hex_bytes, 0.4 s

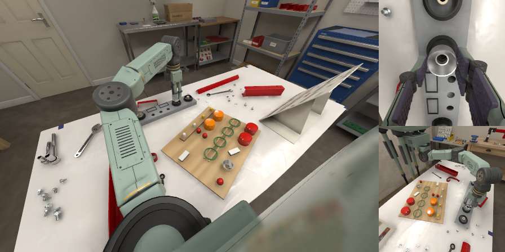R -79 415 622, 0 100 -1, 53 -1 -85, 41. Base. Head -29 48. Camera 505, 0 74 67, 100 0 0

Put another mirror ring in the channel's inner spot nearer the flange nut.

7FF800861800800800BC1800800800800800
